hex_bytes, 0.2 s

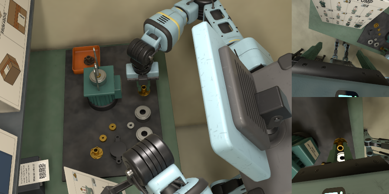R -54 1252 854, 0 100 0, 100 0 5, 19. L -20 877 302, 0 100 0, -22 0 98, 110. Base. Camera 1337, -3 84 54, 100 4 0

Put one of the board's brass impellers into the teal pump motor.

7FD7A2571800800800E91800800800800800800000800800800
